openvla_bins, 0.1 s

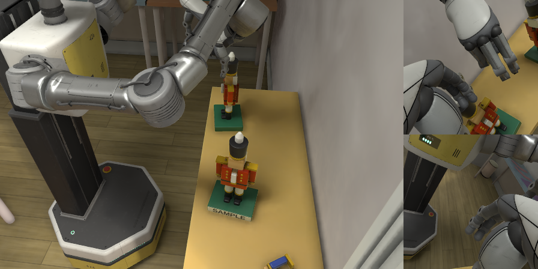R 34 -200 1032, 1 72 70, -77 -44 47, 59, tips 12 13 134, 26 88 135, 6 88 135, -11 44 71. L -7 -312 1103, 0 72 70, -89 -32 34, 49, tips 13 -19 134, 26 -84 136, 7 -84 135, -11 -44 71. Base. Camera 899, -1 -72 -70

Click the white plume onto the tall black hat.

done
